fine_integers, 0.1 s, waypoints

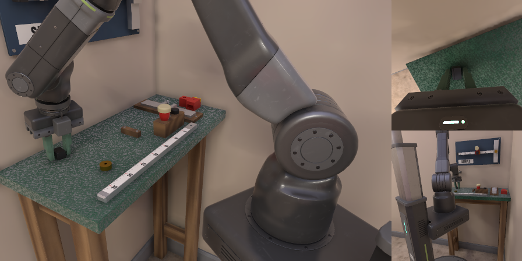R 494 328 866, 17 4 -99, 24 -97 0, 29. Base. Camera -177 396 1241, 73 -51 -45, -55 -83 5
49406,32818,86561,-30880,-3704,-2669,2903,0,0,0

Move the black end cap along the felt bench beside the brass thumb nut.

49453,32786,86557,-30894,-3685,-2644,0,-21,25,-1
